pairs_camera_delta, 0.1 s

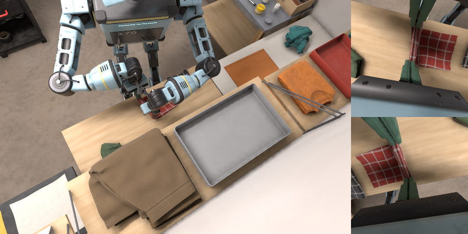R -198 -114 1213, -4 52 86, -84 45 -31, 2. L -136 -36 1187, -29 20 94, 83 -44 35, 2. Base. Camera 1988, 10 -35 -93

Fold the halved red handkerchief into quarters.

R: position x=+25 y=-18 z=+1 rotation rx=-1.4 ry=-2.0 rz=+0.6 grip=+1 | L: position x=+29 y=-18 z=+1 rotation rx=-0.4 ry=-1.4 rz=+0.5 grip=-1
